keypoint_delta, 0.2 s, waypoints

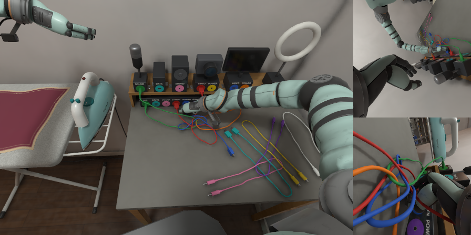R 63 595 493, -11 89 44, -99 -11 -1, 0, tips 14 30 90, 16 45 92, 6 37 56. L -236 227 464, 45 53 72, -85 0 53, 20, tips 13 -23 105, 18 -55 105, 4 -56 105. Base. Head -19 46. Camera 607, 3 79 61, 100 -3 0

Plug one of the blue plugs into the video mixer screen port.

R513504496471491511472486509t501503499i501497498 L500500500496500502503500498t500500500i500500500 B500500500
